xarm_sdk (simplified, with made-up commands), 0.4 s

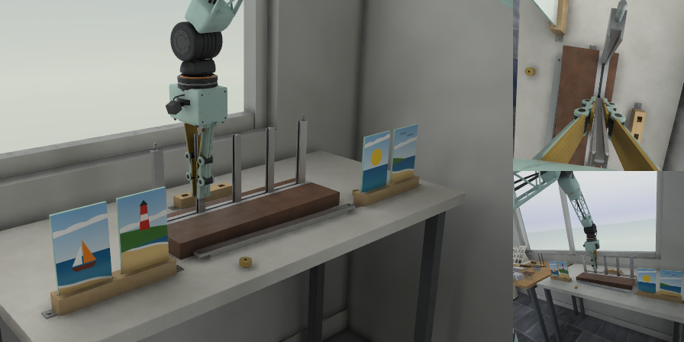R 887 118 100, 0 0 -100, 100 0 0, 13. Base. Camera -198 885 567, 72 -62 -31, -65 -76 1
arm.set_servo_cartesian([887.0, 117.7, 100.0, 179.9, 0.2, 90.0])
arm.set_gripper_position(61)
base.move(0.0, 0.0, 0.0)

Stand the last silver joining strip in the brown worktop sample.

arm.set_servo_cartesian([887.1, 117.7, 90.3, 179.9, 0.1, 90.0])
arm.set_gripper_position(1)
base.move(0.1, 0.0, 0.0)
